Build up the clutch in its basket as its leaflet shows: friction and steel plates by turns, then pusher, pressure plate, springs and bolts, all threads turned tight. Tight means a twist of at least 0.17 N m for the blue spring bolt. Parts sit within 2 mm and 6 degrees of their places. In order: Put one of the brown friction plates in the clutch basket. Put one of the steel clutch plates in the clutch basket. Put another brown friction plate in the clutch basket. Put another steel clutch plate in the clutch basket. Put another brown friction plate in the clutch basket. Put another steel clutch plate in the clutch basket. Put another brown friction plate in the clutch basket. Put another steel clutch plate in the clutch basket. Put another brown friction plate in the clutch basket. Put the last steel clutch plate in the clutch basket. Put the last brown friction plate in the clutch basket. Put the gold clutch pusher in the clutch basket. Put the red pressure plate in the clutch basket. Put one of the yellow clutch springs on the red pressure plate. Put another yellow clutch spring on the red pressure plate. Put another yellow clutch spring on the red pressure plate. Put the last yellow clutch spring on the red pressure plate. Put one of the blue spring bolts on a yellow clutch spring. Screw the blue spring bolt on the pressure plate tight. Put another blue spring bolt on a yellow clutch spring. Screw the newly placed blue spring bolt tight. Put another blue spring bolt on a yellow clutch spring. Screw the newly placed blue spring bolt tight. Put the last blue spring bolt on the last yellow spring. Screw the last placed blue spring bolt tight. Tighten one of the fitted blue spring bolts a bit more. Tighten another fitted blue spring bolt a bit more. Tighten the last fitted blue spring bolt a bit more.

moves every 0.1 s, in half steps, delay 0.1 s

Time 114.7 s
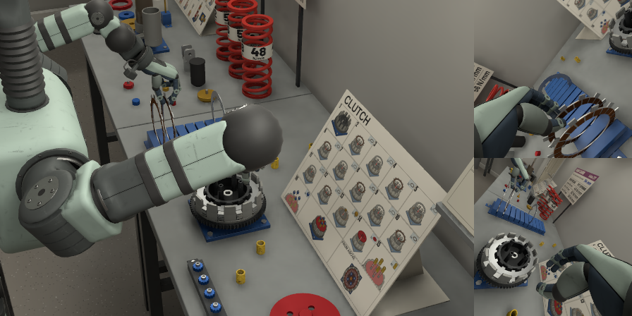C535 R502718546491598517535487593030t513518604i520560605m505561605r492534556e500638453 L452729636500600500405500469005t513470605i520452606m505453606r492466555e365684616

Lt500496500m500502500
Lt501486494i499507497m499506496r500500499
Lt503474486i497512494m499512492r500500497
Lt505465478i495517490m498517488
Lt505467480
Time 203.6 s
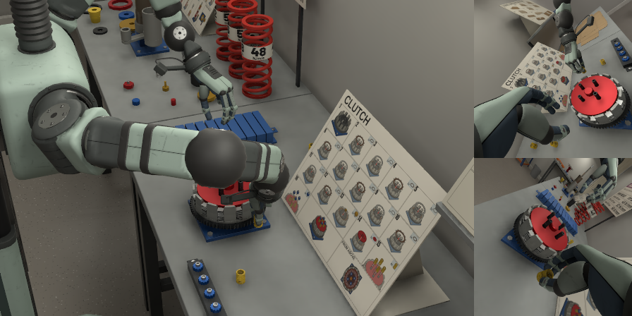C535 R506742544501600501492499600011t513528605i520551606m505551605r492534549e488654467 L484719599503598481414512550030t512482604i520439606m506439605r492466555e440615610

R473436568
R471444574r500501499
R471456578
R468470583
R471496578
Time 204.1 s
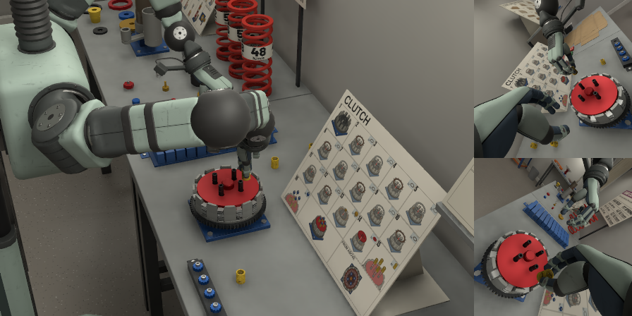C535 R499726563500600500492500600011t513528605i520551606m505551605r492536547e490643479 L484719599503598481414513550030t512482604i520439606m506439605r492466555e440615610

R476522565
R483530542
R490528522
R494516507
hold
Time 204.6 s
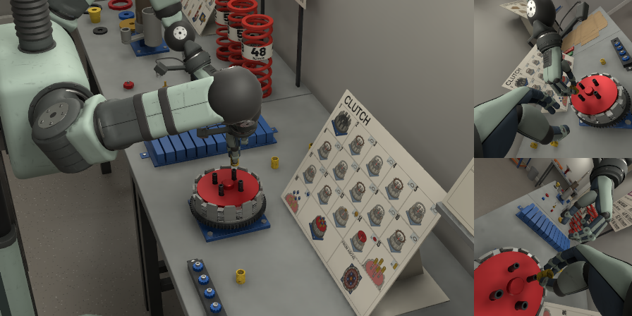C535 R494731578500600500492500600011t513528605i520551606m505551605r492536547e494645494 L484719599503598481414513550030t512482604i520439606m506439605r492466555e440615610

hold
hold
R498514501
R496528502e509526505
R496534502
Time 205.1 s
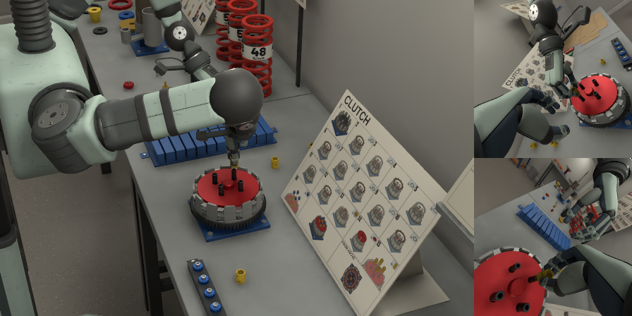C535 R494733578500600500492500600011t513528605i520551606m505551605r492536547e495646495 L483719599504598481414513550030t512482604i520439606m506439605r492466555e440615610

R497532499t500511497i499493498m500494498
R497520499t500504499i500498499m500498499
Rt500499500i500501500m500501500
hold
R497500499i500501500m500501500
